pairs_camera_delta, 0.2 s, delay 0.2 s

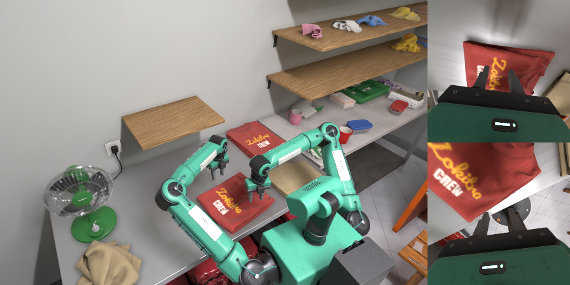R 199 263 1274, 0 79 61, 97 -15 19, 44. L 21 170 1389, 2 80 60, 79 -38 48, 44. Base. Camera 1974, 1 -79 -61

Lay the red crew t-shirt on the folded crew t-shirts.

R: position x=-11 y=+6 z=-8 rotation rx=-0.1 ry=+13.8 rz=+11.1 | L: position x=-10 y=+4 z=-4 rotation rx=-0.5 ry=-0.1 rz=-1.2 | base forward=+0 left=+0 turn_left=+0.0
